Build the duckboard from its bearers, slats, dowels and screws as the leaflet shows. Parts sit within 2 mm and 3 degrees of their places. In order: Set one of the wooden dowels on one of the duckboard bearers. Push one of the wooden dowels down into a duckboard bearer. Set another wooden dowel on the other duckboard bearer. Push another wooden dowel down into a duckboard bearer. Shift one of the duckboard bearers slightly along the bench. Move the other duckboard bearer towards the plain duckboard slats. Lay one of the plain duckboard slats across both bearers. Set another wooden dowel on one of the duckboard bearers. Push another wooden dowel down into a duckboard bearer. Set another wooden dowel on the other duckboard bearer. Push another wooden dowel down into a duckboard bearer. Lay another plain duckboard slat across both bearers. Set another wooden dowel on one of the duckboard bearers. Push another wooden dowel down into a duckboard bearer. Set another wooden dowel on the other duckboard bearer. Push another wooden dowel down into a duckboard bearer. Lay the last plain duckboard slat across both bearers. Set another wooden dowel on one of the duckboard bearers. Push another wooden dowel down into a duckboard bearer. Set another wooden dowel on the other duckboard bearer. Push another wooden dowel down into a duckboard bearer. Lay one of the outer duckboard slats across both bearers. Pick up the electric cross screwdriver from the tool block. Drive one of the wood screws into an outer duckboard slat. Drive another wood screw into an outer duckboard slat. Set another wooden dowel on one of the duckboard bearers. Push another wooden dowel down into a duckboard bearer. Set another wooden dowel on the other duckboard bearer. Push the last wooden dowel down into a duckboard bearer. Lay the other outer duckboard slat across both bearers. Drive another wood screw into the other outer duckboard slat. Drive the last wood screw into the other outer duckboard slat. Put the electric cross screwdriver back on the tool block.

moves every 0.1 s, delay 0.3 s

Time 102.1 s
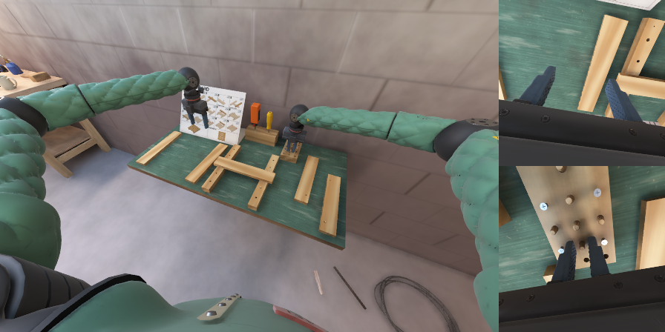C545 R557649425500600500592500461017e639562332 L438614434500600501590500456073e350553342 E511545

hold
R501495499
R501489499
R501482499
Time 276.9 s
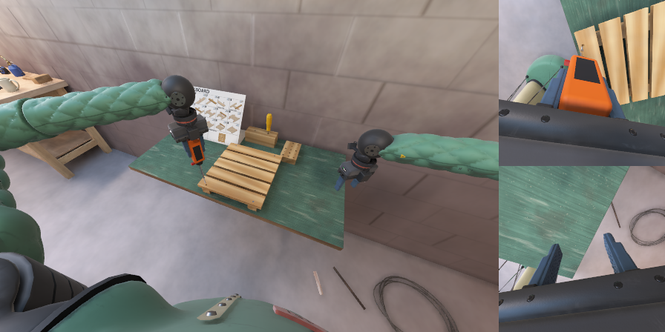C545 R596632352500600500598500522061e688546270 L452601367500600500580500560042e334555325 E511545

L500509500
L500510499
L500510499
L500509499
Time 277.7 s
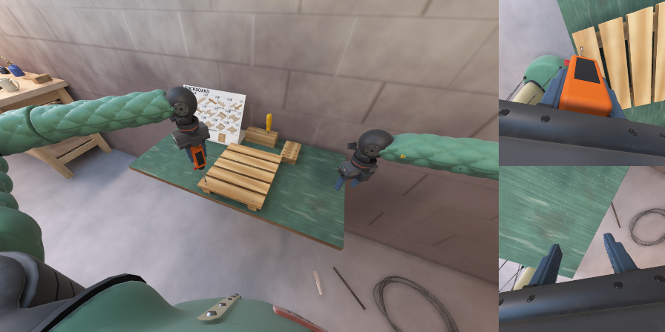C545 R596632352500600500598500522061e688546271 L452609368501600500580500560042e333558325 E511545

L500503499500500500500
hold
L500504498
L500506498
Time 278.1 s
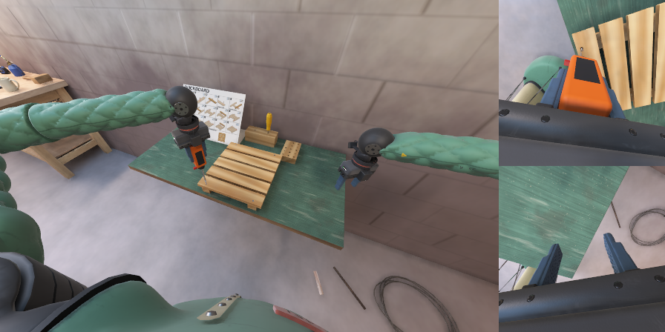C545 R596631352500600500598500522061e688546271 L452608369500600500580500560042e333556325 E511545

L500508499
L500510499
L500511499
hold
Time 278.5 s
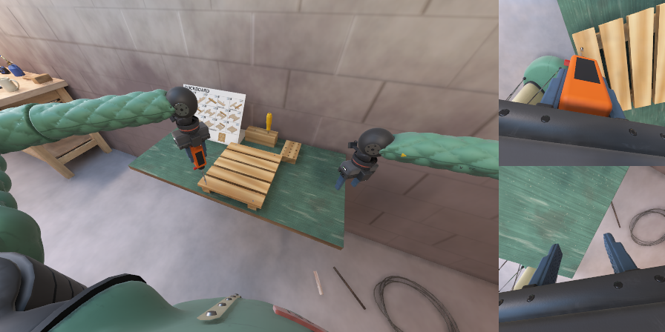C545 R596631352500600500598500522061e688546271 L452608369500600501580500561042e333557326 E511545

L500511499
L500511499
hold
L500511498
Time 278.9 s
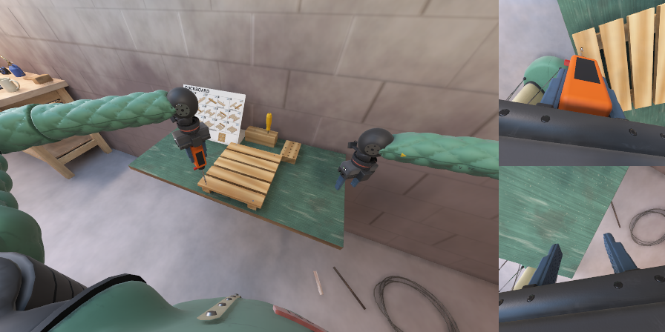C545 R596631353500600500598500522061e688546272 L452608369499600500580500561042e334557326 E511545

L500511498
hold
L500511499
L500511499
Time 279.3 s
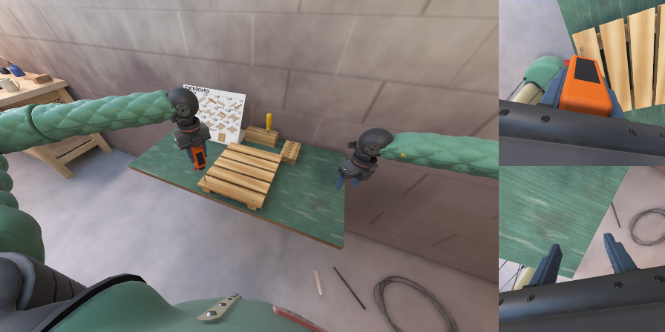C545 R596631353500600500598500522061e688546272 L452609369499600500579500561042e334557326 E511545

L500511499
L500511498
L500511498
L500511498
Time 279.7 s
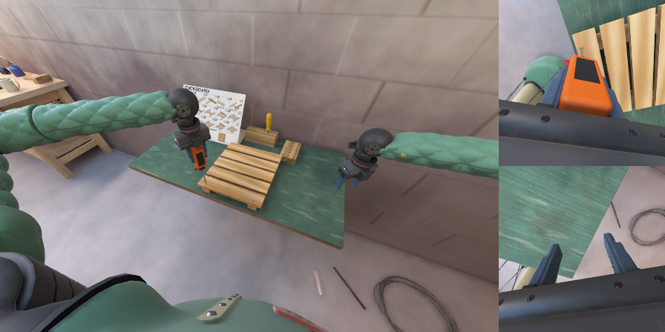C545 R596631353500600500598500522061e688546272 L452609369499600500579501561042e334557326 E511545

L500512499
hold
hold
hold
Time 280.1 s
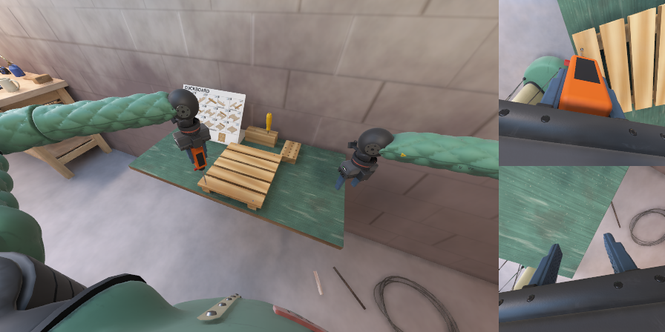C545 R596631353500600500598500522061e688546272 L452610369499600500579500561042e334557326 E511545

L500511498
L500512498
hold
hold
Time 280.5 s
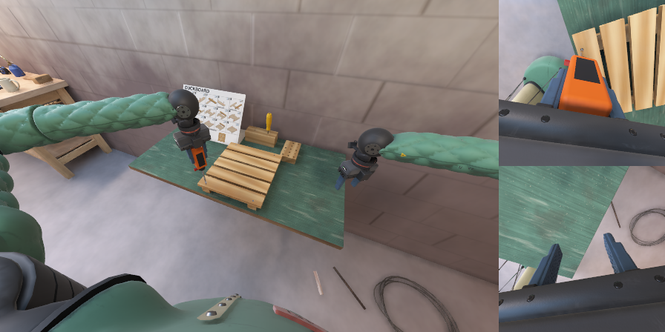C545 R596631353500600500598500522061e688546271 L452610369499600500579501561042e334557326 E511545

hold
L500511499
L500512499
hold
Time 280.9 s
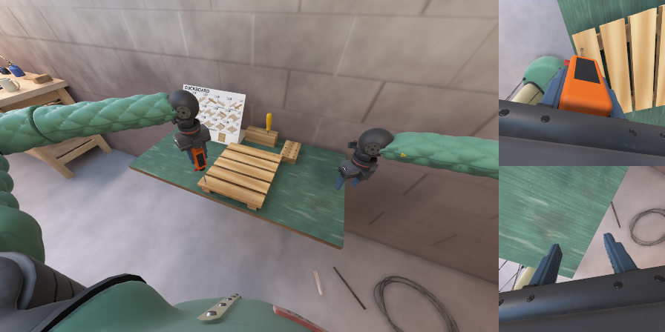C545 R596631353500600500598500522061e688546271 L452610369499600500579500561042e334558326 E511545

hold
hold
L500512498
hold
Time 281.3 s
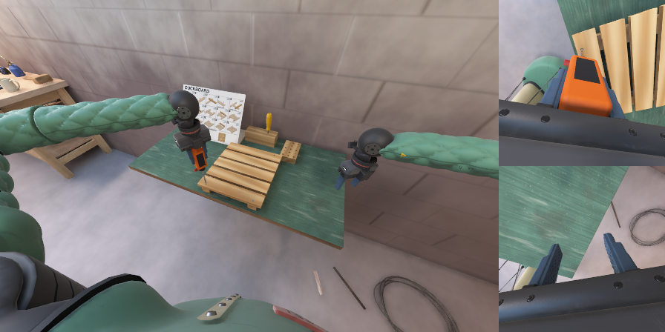C545 R596631353500600500598500522061e688546272 L452611369499600500579500561042e334558326 E511545

hold
hold
L500512499
hold
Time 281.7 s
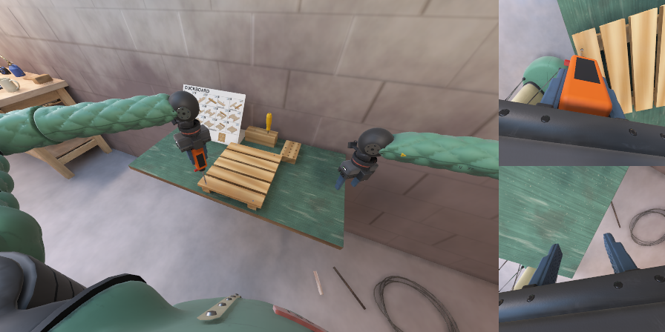C545 R596631353500600500598500522061e688546272 L452611369499600500579500561042e334558326 E511545

hold
hold
L500512498
hold
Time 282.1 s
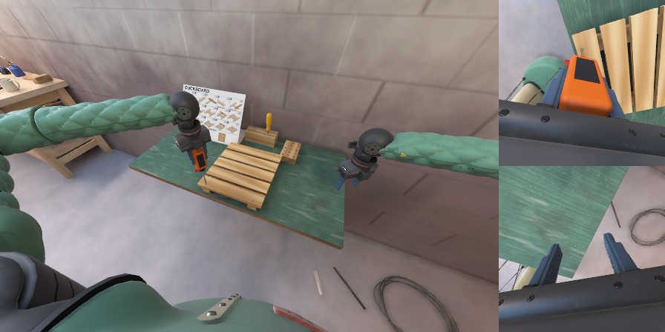C545 R596631353500600500598500522061e688546272 L452611369499600500579501561042e334558326 E511545

hold
hold
L500512499
hold
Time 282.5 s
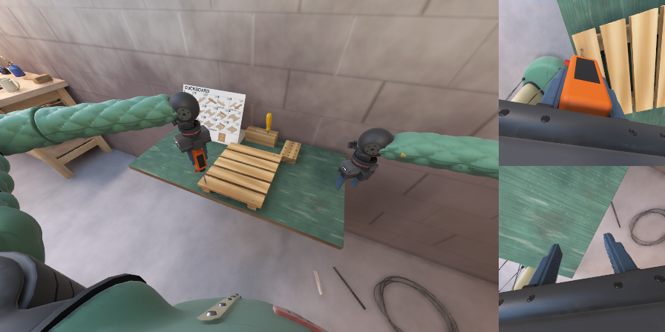C545 R596631353500600500598500522061e688546272 L452612369499600500579500561042e334558326 E511545

hold
hold
hold
hold
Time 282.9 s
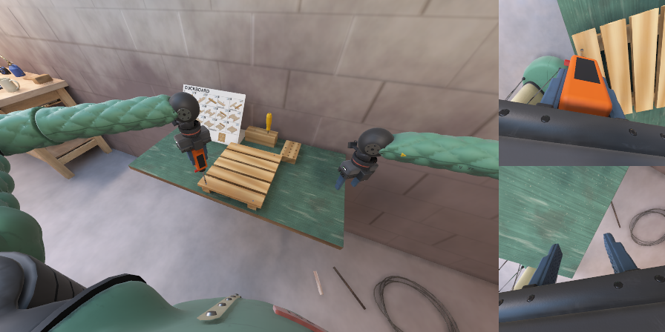C545 R596631353500600500598500522061e688546272 L452612369499600500579501561042e334558326 E511545

hold
hold
L500510498
L500511498
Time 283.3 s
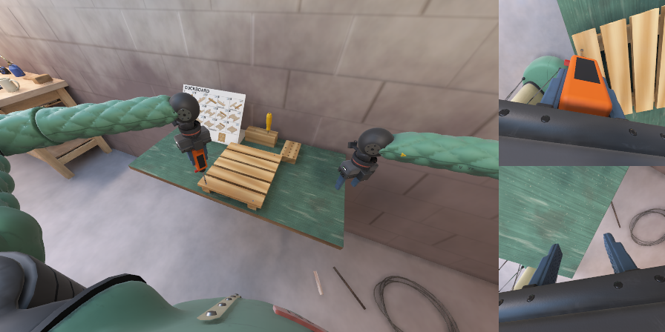C545 R596631353500600500598500522061e688546271 L452612369499600500579501561042e334558326 E511545

hold
L500511499
L500512499
hold
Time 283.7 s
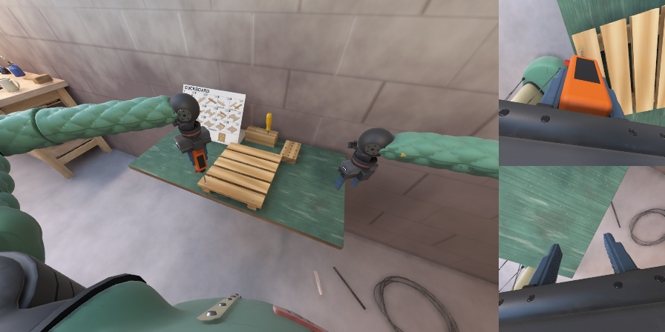C545 R596631353500600500598500522061e688546271 L452613369499600500579500562042e334559326 E511545

hold
hold
hold
L500512498
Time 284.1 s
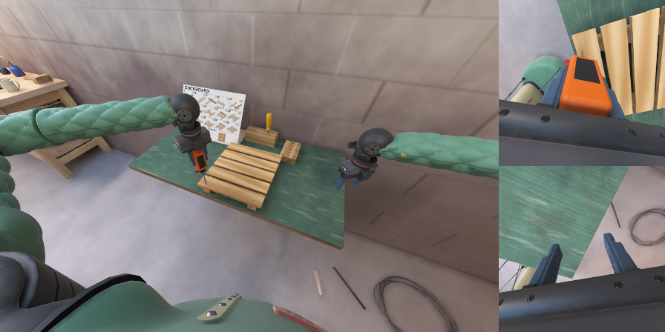C545 R596631353500600500598500522061e688546272 L452613369499600500579501562042e334559326 E511545

hold
hold
hold
L500512499
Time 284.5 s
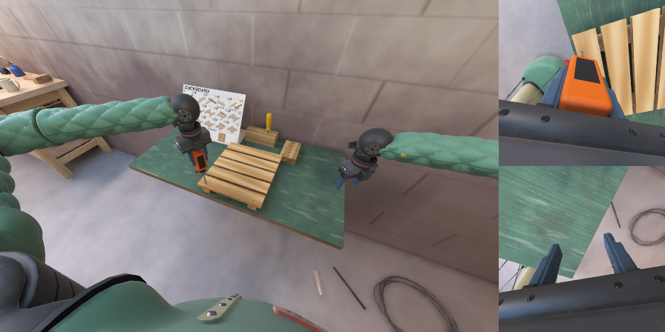C545 R596631353500600500598500522061e688546272 L452613369499600500579500562042e334559326 E511545

hold
hold
hold
hold
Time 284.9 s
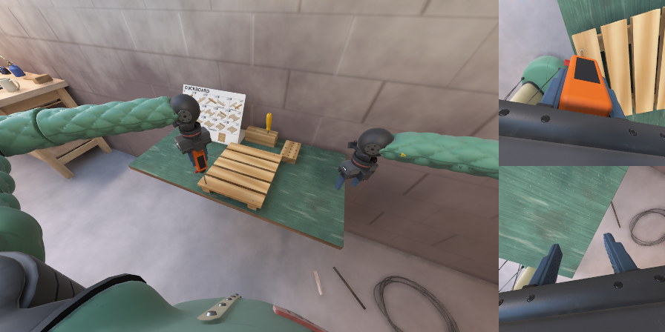C545 R596631353500600500598500522061e688546272 L452613369499600500578501562042e334559326 E511545

L500508498
L500503498
L500494498
L501484500
L506475509501504499500
L513472521501507500500e517491522
L522481534500511500500e527493533
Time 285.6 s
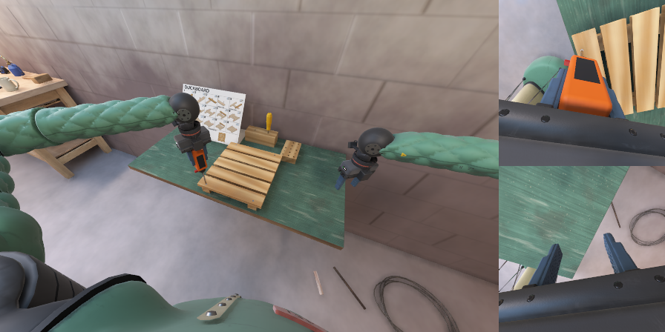C545 R596631352500600500598500522061e688546270 L453609369500600500580500560042e334558325 E511545

L527490544500514500500
L529495549500516500500
L529495550501516500500
L529494550501515500500
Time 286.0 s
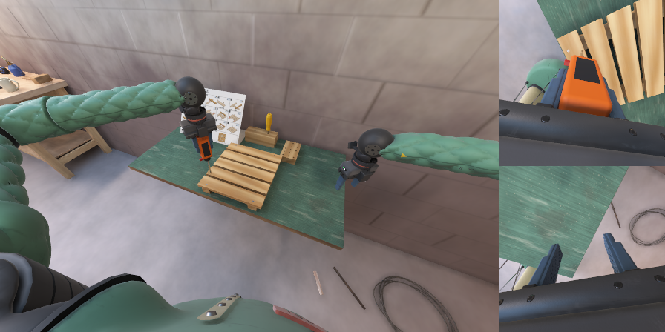C545 R596632352500600500598500522061e688546271 L460604382501600500588500548042e342556336 E511545

L528494548501515500500e539499533
L529494549501516500500e542498533
L528494548501515500500e543499531
L528494549501515500500e545500530
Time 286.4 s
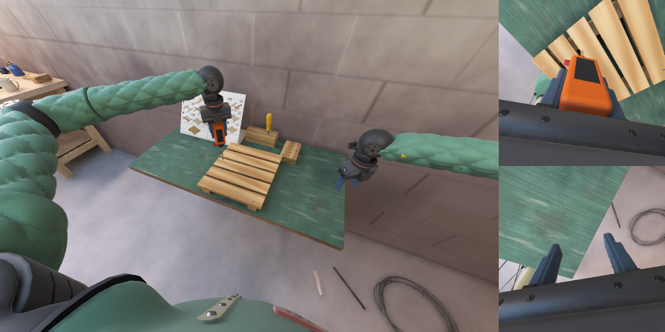C545 R596632351500600500598500522061e688546270 L472603403500600499596500527042e357557349 E511545

L528493550501516500500e546499528
L528495549501516500500e547500526
L528494549501515500500e551498526
L527496548501515500500e552499524
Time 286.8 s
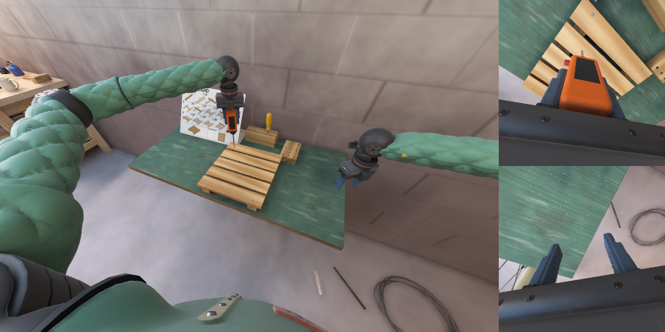C545 R596632351500600500598500522061e688547269 L485601427500600499600500501042e374556361 E511545

L527494549501515500500e554499522
L528492549501515500500e557497520
L528495549501515500500e563498520
L525496545502513500500e561499517
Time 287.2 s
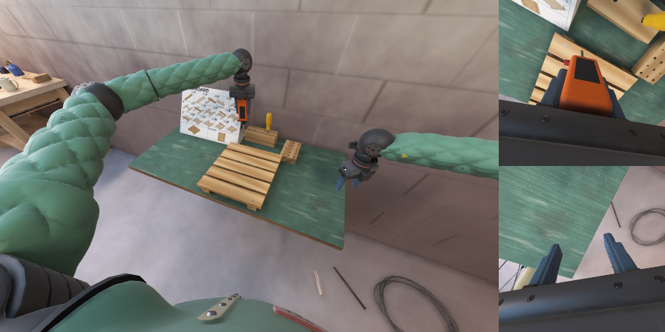C545 R595632351500600500598500522061e687546269 L496600445500600499598500482042e393553370 E511545

L522498540502511500500e557499513
L514502526501507500500
L506506512
L499503503
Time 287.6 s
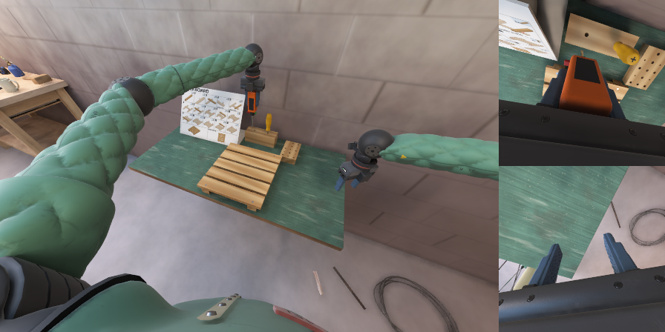C545 R595632351500600500598500522061e687546269 L507599464500600500593500464042e414552376 E511545

hold
hold
L500498499
hold
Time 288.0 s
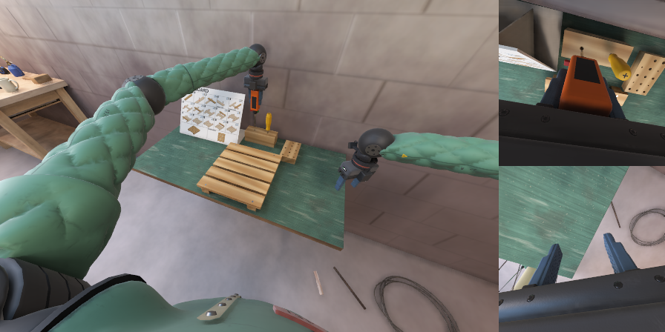C545 R595631351500600500598500522061e687546269 L508601467500600500592500461042e418552377 E511545

hold
hold
L498497499
hold
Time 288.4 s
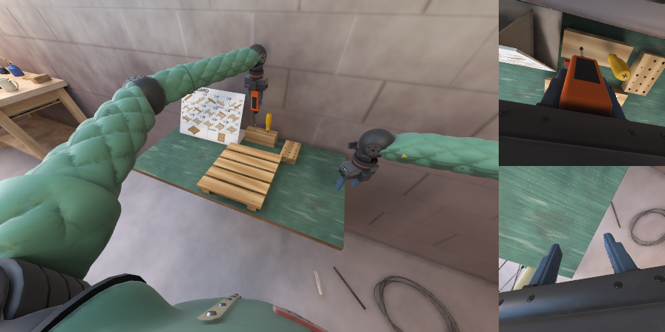C545 R595632351500600500598500522061e687546269 L508601468500600500592500461042e418552377 E511545

hold
L499498499
hold
L498500499
L498502499
L498506498
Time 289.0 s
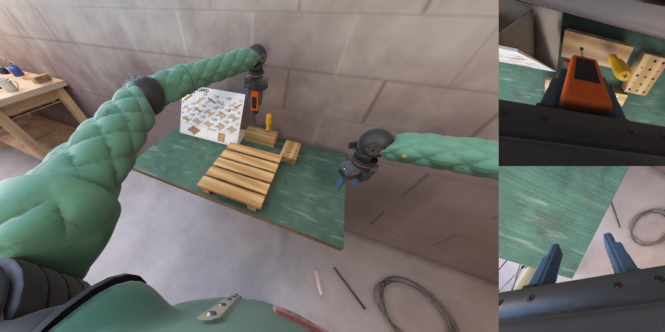C545 R595632351500600500598500522061e687546269 L508601468500600500592500461042e418552377 E511545

L498508498
L498510498
L498511499
L499512499
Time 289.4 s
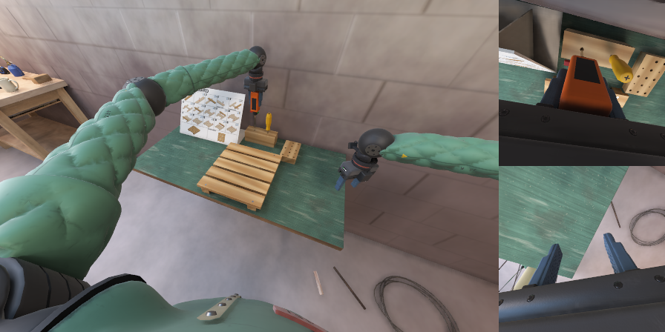C545 R595632351500600500598500522061e687546269 L508604468500600500592500461042e418554377 E511545

L499513499
L499516499
L499519499e511512500
L499520499500501499500e512513501
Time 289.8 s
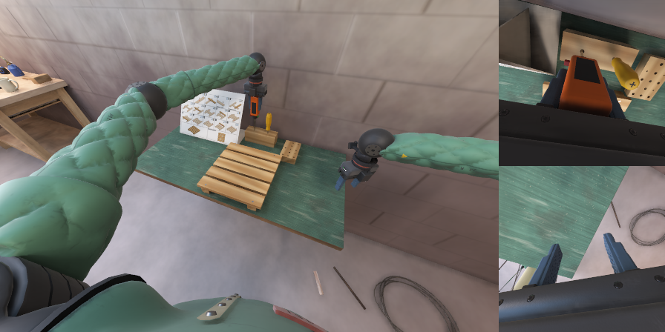C545 R595632351500600500598500522061e687546269 L508611468500600500592500461042e418557377 E511545

L499517499e512511501
L499514499
L499509499
L499505499
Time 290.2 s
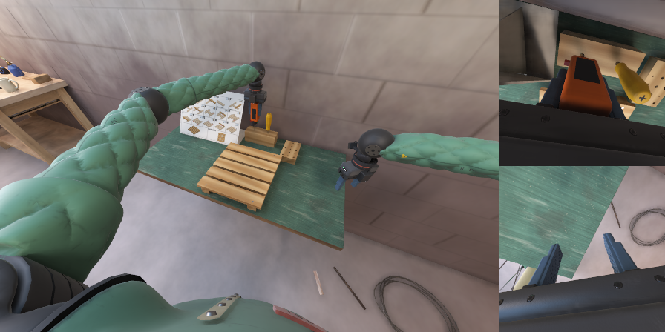C545 R595632351500600500598500522061e687546269 L508619468501600500592499461042e418561376 E511545

hold
hold
hold
hold
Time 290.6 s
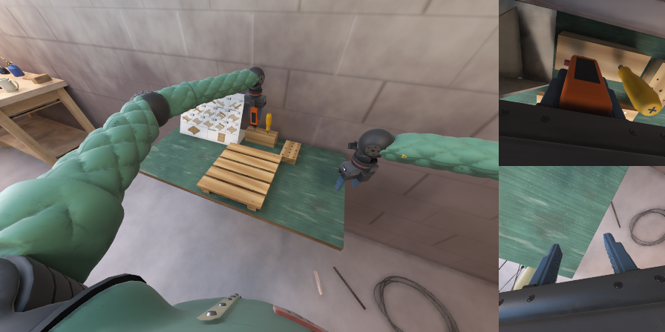C545 R595632351500600500598500522061e687546269 L508623468500600500592500461042e418563376 E511545

hold
hold
L498496499
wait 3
L499498498501500500522
hold
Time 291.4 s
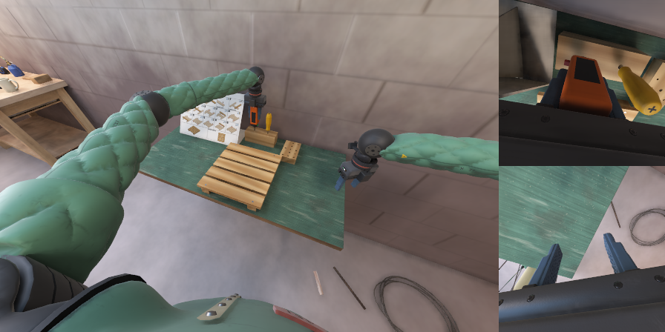C545 R595632351500600500598500522061e687546269 L508623468501600500592499461042e418563376 E511545

L499498499
hold
hold
hold
hold
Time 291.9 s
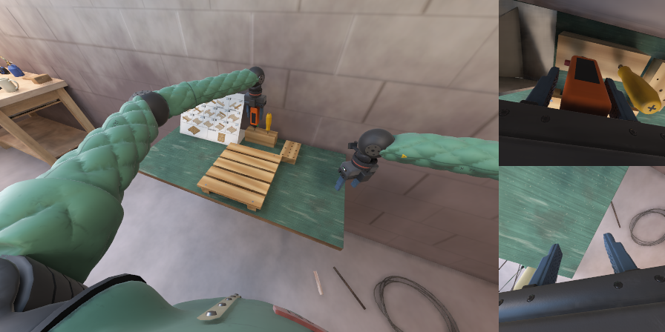C545 R595632351500600500598500522061e687546269 L508622468501600501592500461064e418563376 E511545

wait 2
L499493499
L499487499
L499479499
L498473498
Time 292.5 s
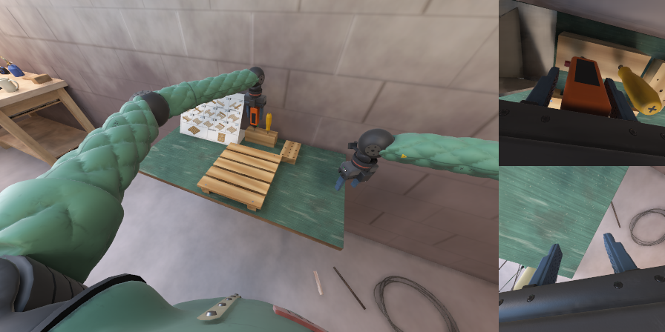C545 R595632351500600500598500522061e687546269 L508621468501600501592500461064e418563376 E511545

L498469498
L498468498500499500516e513487504
L498465494e509484503
L497465488
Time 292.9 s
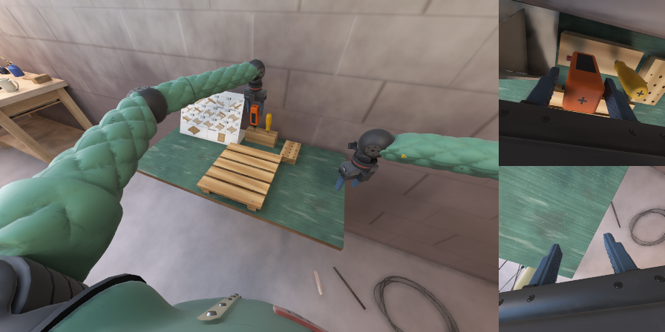C545 R595632351500600500598500522061e687546269 L508611468501600501592500461064e417559376 E511545

L494470474
L492479461
L491487458e476500494
L492492462e481500495
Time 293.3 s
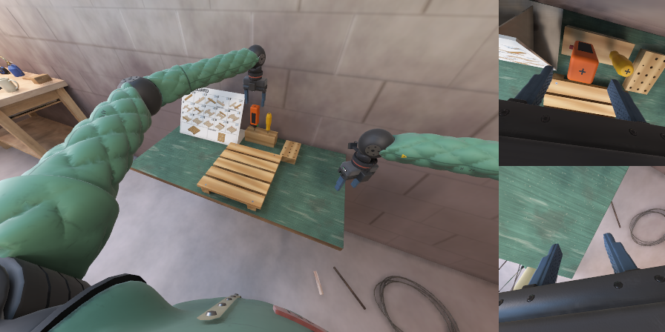C545 R595632351500600500598500522061e687546269 L507599462500600501592500461080e412552376 E511545

L495496473
L497498483
L498499491
hold
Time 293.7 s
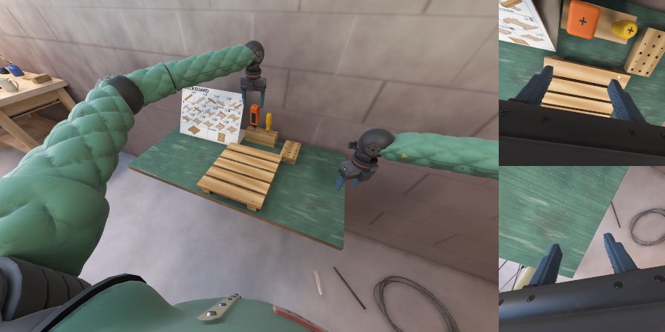C545 R595631351500600500598500522061e688546270 L505595448500600501592500461080e401550373 E511545

hold
hold
hold
hold
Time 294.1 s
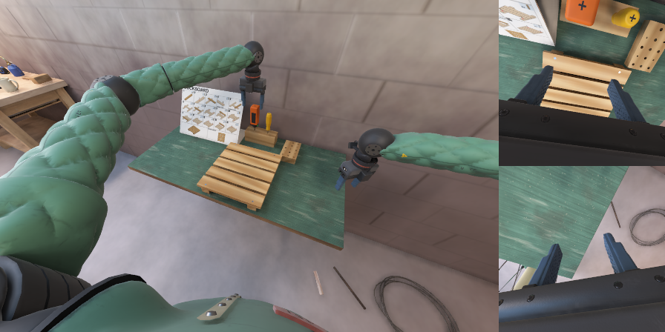C545 R595631351500600500598500522061e687546269 L504595446500600501592500461080e400551372 E511545

hold
hold
hold
hold
